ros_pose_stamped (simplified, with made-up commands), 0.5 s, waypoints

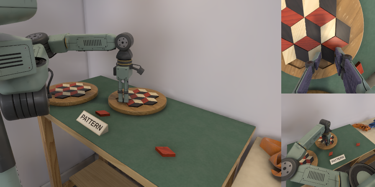R 633 -3 910, 0 0 -100, -89 -46 0, 36. Base. Camera 21 -563 1270, 73 56 -38, 62 -79 3
pose: {position: {x: 0.6327, y: -0.0028, z: 0.9104}, orientation: {x: -0.856, y: 0.518, z: -0.001, w: 0.000}}
gripper: {position: 0.0364}
base: {forward: 0.0000, left: 0.0000, turn_left: 0.000}

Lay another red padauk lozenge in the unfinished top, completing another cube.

pose: {position: {x: 0.6184, y: -0.0332, z: 0.9304}, orientation: {x: -0.858, y: 0.514, z: 0.000, w: -0.004}}
gripper: {position: 0.0424}
base: {forward: 0.0005, left: 0.0006, turn_left: 0.000}
